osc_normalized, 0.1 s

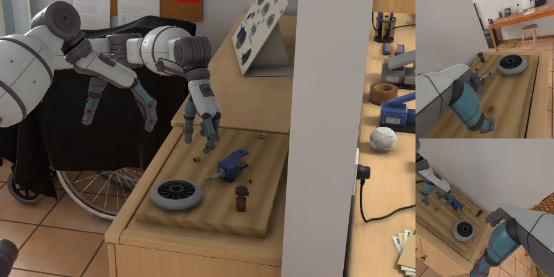R 646 -249 261, 0 0 -100, 100 0 0, 119, tips 21 -14 152, 30 130 154, 6 130 155. L 798 -2 81, -13 -12 -98, -64 77 0, 43, tips 22 -13 152, 22 -98 146, 8 -54 93. Camera 984 -1634 916, -9 89 -45, 100 10 0

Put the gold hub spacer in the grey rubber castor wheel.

[0.001, 0.001, 0.000, 0.000, 0.000, 0.000, -1.00, 0.000, 0.000, 0.000, 0.000, 0.000, 0.000, 0.000, 0.000, 0.000, 0.000, 0.005, -0.046, -0.016, 0.002, -0.012, 0.49, 0.002, -0.023, -0.040, 0.003, 0.022, -0.002, 0.000, 0.000, 0.000]
